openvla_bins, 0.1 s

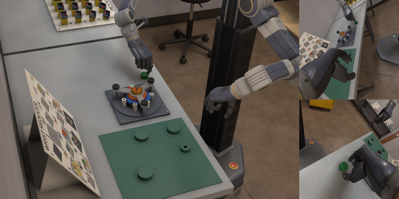R -27 -136 1897, -4 78 63, 69 48 -55, 28, tips 15 17 124, 15 76 126, 6 44 75, -10 40 66, -21 39 60. L 249 45 1542, -4 78 62, 82 38 -43, 40, tips 15 -19 125, 24 -75 126, 6 -74 125, -10 -40 66, -21 -39 60. Base. Camera 1125, 4 -78 -63

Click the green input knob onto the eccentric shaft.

129 133 131 128 128 128 75 128 128 128 128 128 128 128 128 128 128 128 128 128 128 128 128 128 128 128 128 128 108 128 128 128 128 128 128 128 128 128 128 128 128 128 128 128 128 128 128
